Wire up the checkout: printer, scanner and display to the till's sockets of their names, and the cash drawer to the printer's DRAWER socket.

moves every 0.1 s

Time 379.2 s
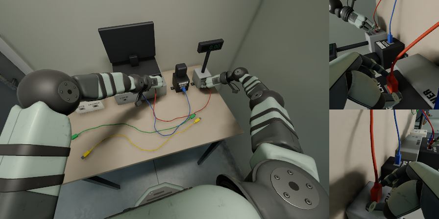C557 R562655395482575563405504469024t513514605i512566605m506536558r492534552e581592313 L487633375480572567403494478024t513486604i513434605m506463557r492465550e448551289 E483556

Rt499497500i500502500m500500505r500499505 Li500499500m499500505r500501505
Ri500499500
Lm500500503r500500503
L500499497
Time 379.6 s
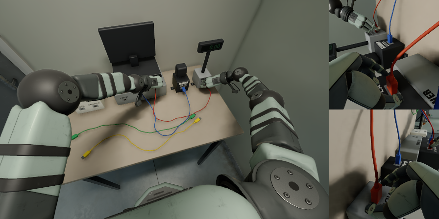C557 R562655395482575563405504469026t513512605i512566605m506537562r492533555e581592313 L487633375480572567403493478026t513487604i513434605m505463562r492466555e448551289 E483556

R499495495 L500494494r500500501
R500492493m500500501 L501488489500499500500
R500489489501501499500e505482502 L497483481500498500500
R498487484e502474505 L493481474500497500500e490474489
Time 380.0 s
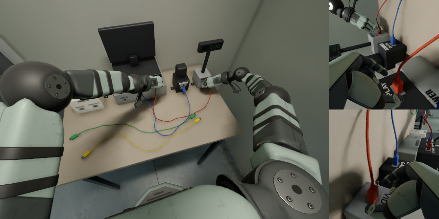C557 R562653393483575564405505469026t513512605i512566605m506537562r492533555e582587313 L487628369479572567403493477026t513487604i513434605m506463562r492466556e447545287 E483556

R494487481500503501500e497465507 L486481469500494499500e488471486
R493490479499507501500e490456509 L480483466500490499500e491470484
R496491479500510500500e487454507 L476484465501486499500e494470482
R497492479501513499500 L474485463501481499500
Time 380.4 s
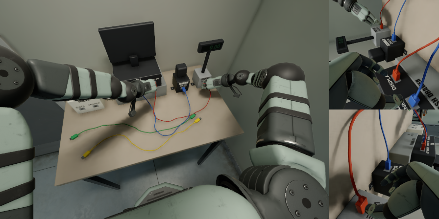C557 R561648386489574566402504480026t513512605i512566605m506537563r492533555e579569316 L478621356469571563408495461026t513487604i513434605m506463562r492466556e443532280 E483556

R495494479501517499500 L472486460500476498500
R494496479501519500500 L473487461500473498500
R493497480501520500500 L474488465500472498500
R492498482501520500500 L475490468500471499500
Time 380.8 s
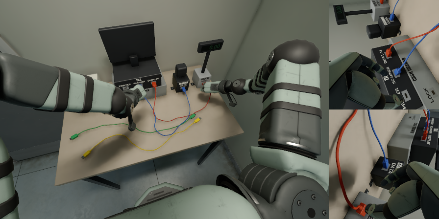C557 R559647379508573568400504508026t513512605i512566605m506537563r492533555e574553316 L466616341450573547429498429026t513487604i513434605m506463562r492466556e446521272 E483556

R491497484501519500500 L475491471500471499500e523492491
R492497484501519500500 L475494472500471499500e515499497
R492497484501520500500 L475497473500471498500e510504502
R491498485501520500500 L474500475501470498500e506508508
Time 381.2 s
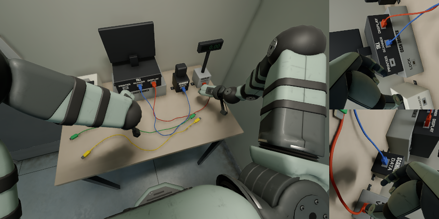C557 R556646372527572564407503536026t513512605i512566605m506537563r492533555e569545315 L455614329437574524464499407026t513487604i513434605m506463562r492466556e453519269 E483556

R492498485502520499500 L473503476501470498500e507510509
R492498485502520500500 L473508477501471499500e509511510
R492498484501520500500 L472511478501472499500e506513511
R492498483501519500500 L473513480501472499500e500516515
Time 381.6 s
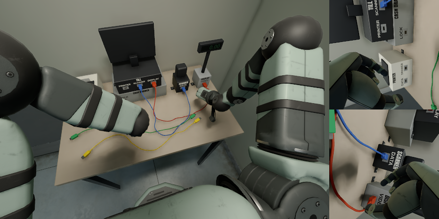C557 R554646367542571556419502558026t513512605i512566605m506537563r492533555e562541314 L445617320434575501500501400026t513487604i513434605m506463562r492466556e455523273 E483556

R491498483501518499500 L473516482500473498500
R491497482501517499500e479499502 L473518484500475498500
R491497478501516500500e472503504 L474518485500477499500
R491497475501514500500e464509506 L475517486501478499500
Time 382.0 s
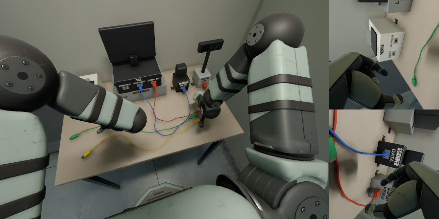C557 R551645359555570545435501576026t513512605i512566605m506537563r492533555e554539315 L435624313440577477536501407026t513487604i513434605m506463562r492466556e454530279 E483556

R489497470501510499500e459516507 L471520483501476499500
R486498463501505499500 L465525479500474498500e491518512
R486502462e441527501 L460532476500474498500
R488508465e427531493 L459536474501477499500
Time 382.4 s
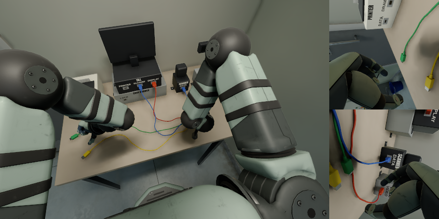C557 R545645345558570541442501581026t513512605i512566605m506537563r492533555e534547317 L421635304453578458567500426026t513487604i513434605m506463562r492466556e449538284 E483556

R491514475e435533488 L464539477501483499500
R495518487e455531488 L474539484500490499500
R500517495e474523492 L487533491
R502514498e487516496 L497524496
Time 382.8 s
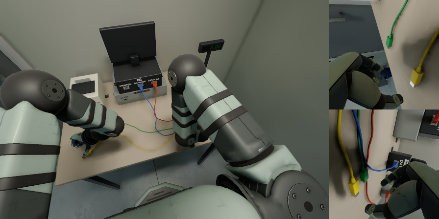C557 R543652339559569542442500581026t513512605i512566605m506537563r492533555e514560313 L411652297462579451579500439026t513487604i513434605m506463562r492466556e442551289 E483556

R502508498e494509498 L502513499501500500500
R501503498 L501505499
L500500499
hold
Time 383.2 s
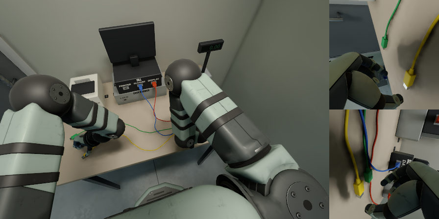C557 R543654339559569542442500581026t513512605i512566605m506537563r492533555e512562312 L410655297462579451579500439026t513487604i513434605m506463562r492466556e441554290 E483556

hold
hold
R501500499
R502500500 L501499499
R502500500
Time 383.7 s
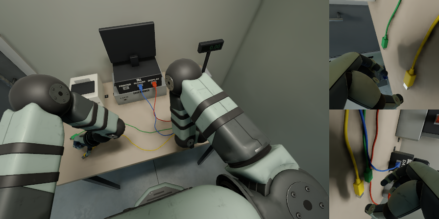C557 R543654339559569541442500582026t513512605i512566605m506537563r492533555e512562312 L411654297462579451579500439026t513487604i513434605m506463562r492466556e441554290 E483556

L501500499
hold
hold
R500504498t500501500i500499500 L500503500t500499500
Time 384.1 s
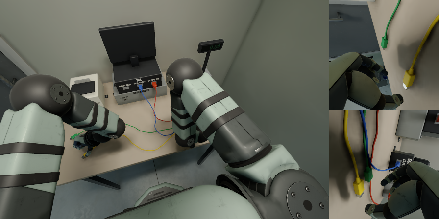C557 R543654339559569541442500582026t513512605i512566605m506537563r492533555e512562313 L411655297462579451579500439026t513487604i513434605m506463562r492466556e442554290 E483556

R500509497500499500500t500504500i500496500 L501508501500499500500t500496500i500504500
R500514497t500505500i500495500 L501514501t500495500i500505500
R499516497t500505500i500495500 L501517501
R500515498t500505500i500495500 L501516500t500496500i500505500
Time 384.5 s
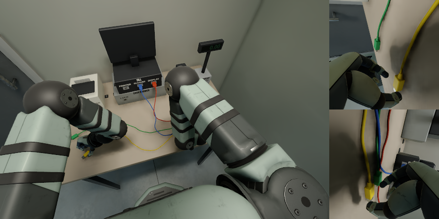C557 R543660339558570542441500581019t513517605i513561605m506537563r492533555e512568313 L411661298463579451580500439019t513483604i513439605m506463562r492466556e442559291 E483556

R500511498t500501500i500499500 L500512499t500497500
R501505498t500510498i501489498m500500499r500500499 L500506499t500497500
Rt502521494i503479493m500500497r500500498 Lt500496500i500505499
Rt502527490i504474489r500500497 Lt501486497i502515496m500500498r500500498
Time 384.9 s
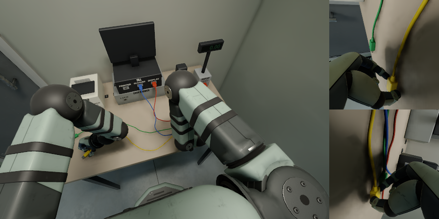C557 R543663339558569542441500581005t513526603i513551604m506537561r492534554e512572313 L411663298463579451580500439015t513480604i513442605m506463562r492466556e443563292 E483556

R500500499t499495502i499507502m500500501r500500501 Lt499499500i499500500m499500500r499500500
Rt499492502i498510502 Li499496501r500500501
Rt500491502i496511502 Lt499506501i498492501m500500501r500500501
Rt500495501i497506501 Lt500503501i500496501
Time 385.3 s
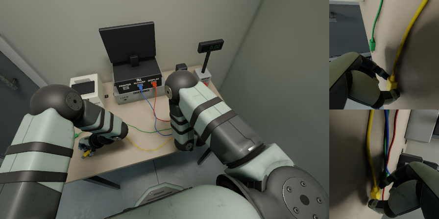C557 R543663339558570542441500581015t512520605i513559605m506537562r492533555e512571313 L411663298463579451580500439014t512479604i513442605m505463562r492466556e443563292 E483556

Rt501499500i499502500 Li500499500
Rt500501500i499500500
Rt500506500i500496500 Lt500496500i500503500
Rt500507500i501494500 Lt500493500i500505500
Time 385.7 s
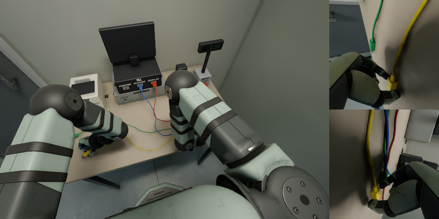C557 R543663339558570542441500581013t513522605i512558606m506537562r492534555e512571313 L411663298463579451580500439012t513478605i513443605m505463562r492466556e443563292 E483556

Ri501493500
Rt500506500i501493500 Lt500495500i500505500
Rt500505500i501494500 Lt500495500i500505500
Rt500503500 Lt500495500i500505500
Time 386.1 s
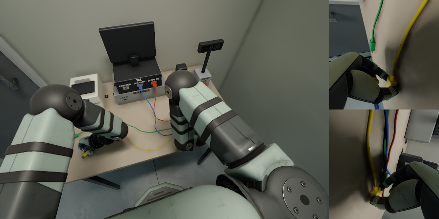C557 R543663339558570542441500581005t513527605i513553606m506537562r492534555e512571313 L411663298463579451580500439005t513473605i513447606m505463562r492466556e443563292 E483556

Rt501511496i502488496m500500499 Lt501490497i502510497r500500499
Rt503525489i504475488m500500497r500500498 Lt503476489i505523489m500500498r500500497
Rt505536479i507465478 Lt505465479i507533479m500500497
Rt505536479i507466478m500500497r500500497 Lt505464479i508534479
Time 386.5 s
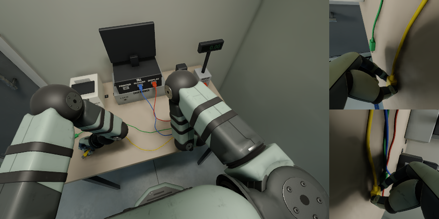C557 R543663339558570542441500581002t512529604i514550605m506537560r492534554e512571313 L411663298463579451580500439002t513471604i513449605m505463560r492466553e443563292 E483556

Rt506536479i507465478m500500497 Lt505464479i508534479m500500497r500500498
Rr500500498 Lm500500497r500500498
Rm500500497r500500498 Lr500500498
Rr500500498 Lm500500497r500500498
hold
Rm500500498r500500498 Lm500500498r500500498
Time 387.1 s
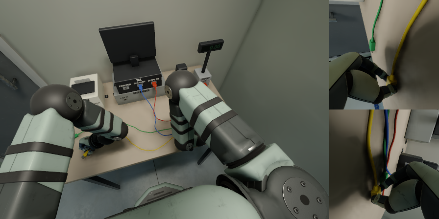C557 R543663339558570542441500581001t512529604i513550605m506537556r492534550e512571313 L411663298463579451580500439002t513470604i513449605m506463556r492466550e443563292 E483556

Lm500500498r500499498
R500498498t506533482i507467481m500500498r500501498 L500497499t505468482i507532482m500500498
R500493498t505529486i506471485m500501498 L500490499t504472486i506528486r500499498
R499486498t504526488i505474487 L500482501500501500500t503475488i505525488m500499498
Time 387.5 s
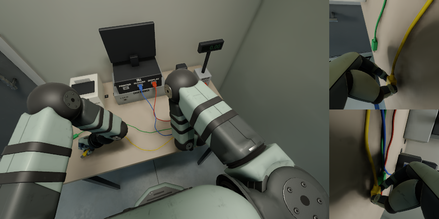C557 R543661339558570542441500581002t513529604i513551606m506537553r492534548e512570313 L411661298463579451579500439002t513470604i513449605m506463554r492465548e443561292 E483556

R497478497500499500500t504523490i505476489r500501499 L501475506500506500500t503477490i505524489r500499499
R491474495500498500500t503522491i504477490 L502473511500512500500t502479491i504522490
R478475492499497501500t503521491i504478490 L503479516500519500500t502480492i504521491
R465480488497494502500t502520492i504479491r500501499 L504487517500525500500t502480492
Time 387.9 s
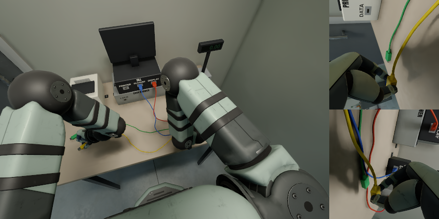C557 R536651337556571543439501579003t513529604i514551606m506538553r492535547e509560310 L412652304453579460565500424003t513471604i513449605m506462552r492464547e444551290 E483556

R457487485495490504500e502469493 L503493516500528500500t502481493i503520492
R453493483493486505500e520474504 L502495514501528500500
R453497483491483507500t503519493i504480492e535473511 L502497513501528500500
R454498485490481508500e540470510 L503498513500528500500
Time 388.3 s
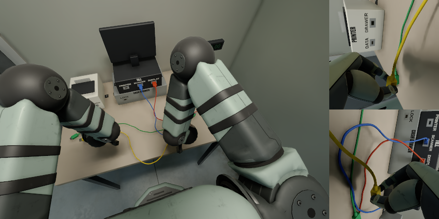C557 R516649331541579545423504564003t513528605i513551606m506538553r492536547e515548310 L412650311441579482529500404003t513471605i513449605m506462552r492464547e445547288 E483556

R456498485491480508500t502519493 L503498512500528500500i503519492
R457497486492479507500i504481492 L502498510500528500500t502481493
R458498488494479506500 L501499509500528499500
R459498492497479505500 L500499510500528499500
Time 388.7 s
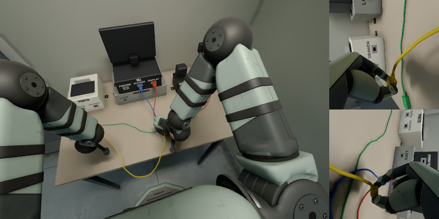C557 R498649327520587546408501538000t509531604i524548605m506538553r492536547e531540313 L413650317439579506489499401003t513471605i513449605m506462552r492464547e437543286 E483556

R461499495500481504500t506518493i495481491 L500500510501526500500
R463499498503482503500t510516494i493481491 L500500509501525500500e467494488
R463500503506482501500 L500500509500525499500e461499486
R463501507509481500500t512519493i502482493 L500498511500526499500e462505487
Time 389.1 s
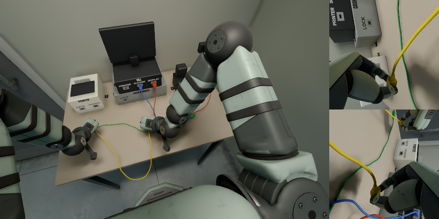C557 R483649327507585552401498516003t513528605i513550605m506538553r492536547e533543315 L413650321444579525458499409003t513471605i513449605m506462552r492464547e424540281 E483556

R461501513511481500500 L500498512501527500500e470510492
R460501520512481500500t501521492i503483493 L500499513501528500500
R459502526512482500500 L501500515500530500500
R460502528510484500500t496518493 L501500516500530499500
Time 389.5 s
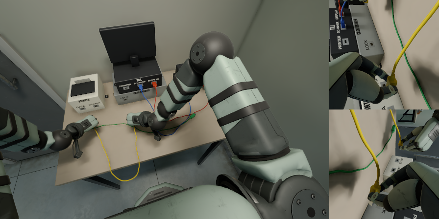C557 R464649337489574567401499486002t519529605i513551606m506538553r492536547e526548315 L413650329461579547423499437003t513471605i513449605m506462552r492464547e414544278 E483556

R465502528507488500500 L500500517501528499500
R470502527505491500500e490518501 L499501518501527500500
R478503525503495500500 L499502521500523500500
R486504522i503481492 L498503524500517500500
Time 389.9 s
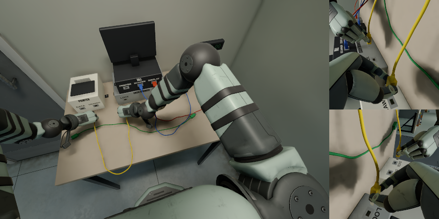C557 R452650349482570569403501475002t516529605i513551606m506538553r492536547e521554315 L413650338480579558405500468003t513471605i513449605m506462552r492464547e411551279 E483556

R492504518501499501500 L498504522500510500500
R496504514 L498505517500504500500
R499502508500500500500 L499502510
Rt498518493i504480492 L500500504
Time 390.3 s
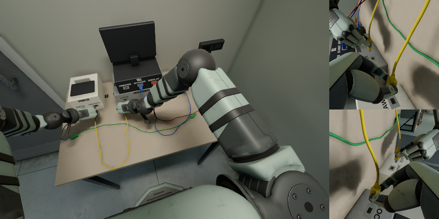C557 R450652354482570569403501474002t516529605i513551606m506538553r492536547e520558315 L412652344484579559403500474003t513471605i513449605m506462552r492464547e409557280 E483556

R501499499
hold
hold
L501499499
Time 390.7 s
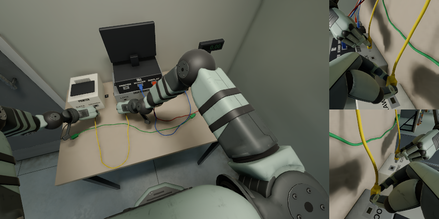C557 R450652354482570569403500474003t514529605i513551606m506538553r492536547e520558315 L412652344484579559404500474003t513471605i513449605m506462552r492464547e409558280 E483556

hold
R501501503501499500500 L500500502
R500502507501498499500 L499502506
R500504509501497498500 L498504508
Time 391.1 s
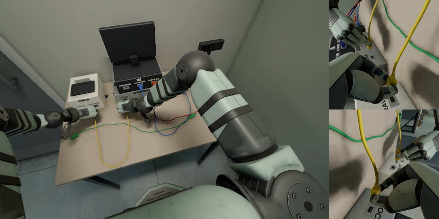C557 R449652356481569570404501473003t514529605i513551606m506538553r492536547e519559316 L412653346484579560404500474003t513471605i513449605m506462552r492464547e409559281 E483556

R500505509502497498500t499518493 L498504507
R501505508502497498500 L499503506
R501503507501497499500 L499502506
R500501506 L500501505
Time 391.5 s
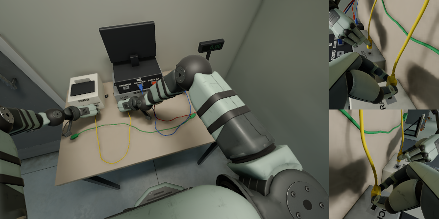C557 R449654360479568570405504468003t511529604i513551606m506538553r492536547e519562315 L410655349484579559404500474003t513471605i513449605m506462552r492464547e409562281 E483556

R500500505 L500500504
hold
L501499500
Rt504518493
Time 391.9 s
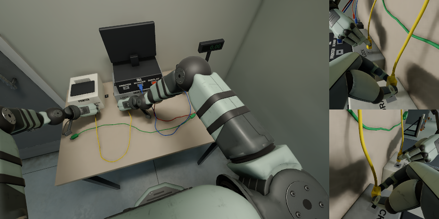C557 R449655361479568570405504468003t510529604i513551606m506538553r492536547e519563316 L410655350484579559404500474003t513471605i513449605m506462552r492464547e409563281 E483556

hold
R501499500
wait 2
L502499499
hold
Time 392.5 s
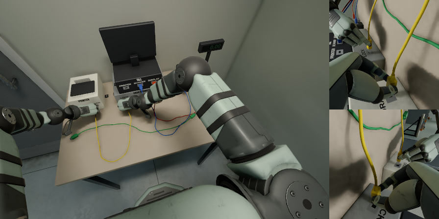C557 R449655361480568570405504468003t511529604i513551606m506538553r492536547e519563316 L410655350484579559404500474003t513471605i513449605m506462552r492464547e409563281 E483556

R502499499 Lt503481493i503518493
hold
hold
R501499499499503502500
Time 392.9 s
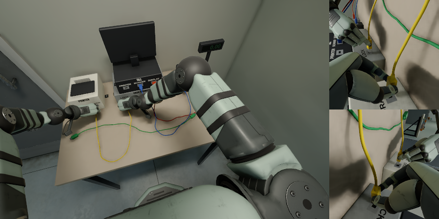C557 R449655361480568570405504468003t511529604i513551606m506538553r492536547e519563316 L410655350484579559404500474003t513471605i513449605m506462552r492464547e409563281 E483556

R502499499497505505500 L501499499501501499500
R502499499496506506500t504518493
R502499500497505506500 L501499500
L501498500501500500500
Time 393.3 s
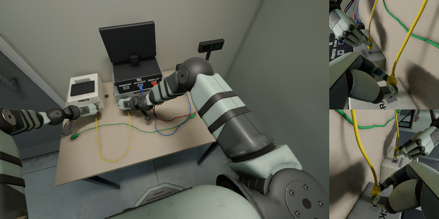C557 R449655361480570569403495476003t512529604i513551606m506538553r492536547e521564317 L410655351485578560403501474003t513471605i513449605m506462552r492464547e408564281 E483556

R502499500500501501500
R501498499500501500500
hold
hold
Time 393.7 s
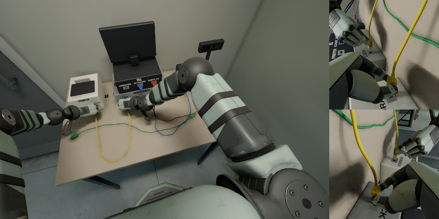C557 R449655361480570569403495477003t512529604i513551606m506538553r492536547e521564317 L410655350485578561403502474003t513471605i513449605m506462552r492464547e408564281 E483556

R500500500 L501499500
R499500500 L501499501
R500499500 L501499501
R500499501 L501499502
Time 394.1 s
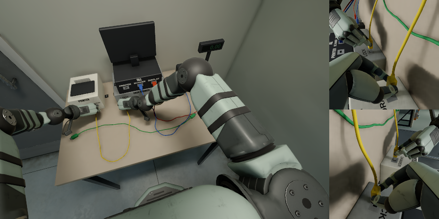C557 R449655361480570569403495477003t512529604i513551606m506538553r492536547e521565317 L410655351485578561403502474003t513471605i513449605m506462552r492464547e408565281 E483556

R500499503 L501499502
R501500503 L500499503
R501499503 L500499503
R501499504 L500499502
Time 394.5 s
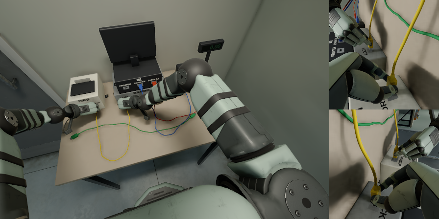C557 R448655362480570568403495476003t513528604i513551606m506538553r492536547e520565317 L410655353485578561403502474003t514471605i513449605m506462552r492464547e408566281 E483556

R501499504
hold
hold
R502499501
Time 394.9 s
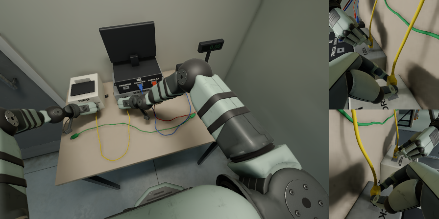C556 R448655363480570568403495476003t514528605i513551606m506538553r492536547e520566317 L409655353485578561403502474003t514471605i513449605m506462552r492464547e408566281 E483556

R503499499
R503499498
R503499497 L501499500
R502499497
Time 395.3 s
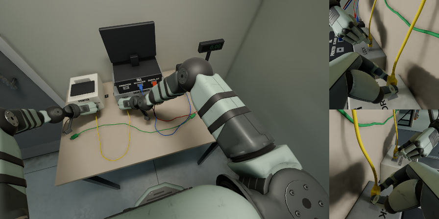C557 R449655361480570569403495477003t513528604i513551606m506538553r492536547e521565317 L409655353485578561403502474003t514471605i513449605m506462552r492464547e408566281 E483556

R501499500
R500499502
R500500503
R501500502
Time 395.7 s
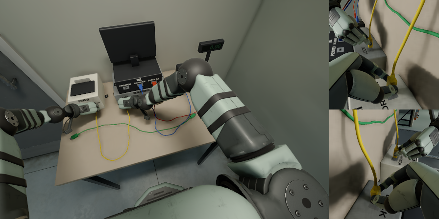C557 R449655362480570569403495477003t513528604i513551606m506538553r492536547e520565317 L409655353485578561403502474003t514471605i513449605m506462552r492464547e408566281 E483556

R501499502
hold
hold
hold
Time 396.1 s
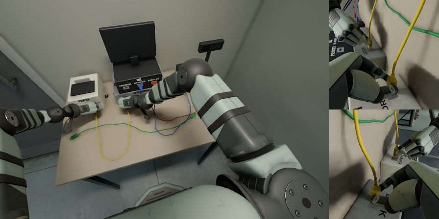C557 R449655363480570569403495477003t513528604i513551606m506538553r492536547e520565317 L410655353485578561403502474003t514471605i513449605m506462552r492464547e408566281 E483556

R501499503500498498500t504528487i505472485r500500501 L501499502499502502500t502472487i505527487m500500501
R501499506501496496500t506535480i508465478 L500499504499503503500t504465480i507534479
R501499507501495495500t506536479i508465477 L499499506499504504500t504464479i507535478
R501500508502495495500i508464477 L499499507499505504500
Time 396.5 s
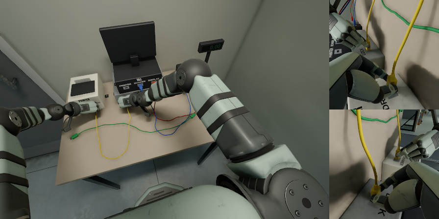C556 R448654365480571568404501471002t514529604i513550605m506538553r492536547e520565317 L409655355485579560402497479002t514470604i514449605m506462553r492464547e409567282 E483556

R501500509502496495500r500500499 L499499509500505504500i507535478
R501500510501496495500 L499499510500504504500
R501500510501497496500 L499499509500504503500
R501500510502498497500t503534481 L498500510500503503500
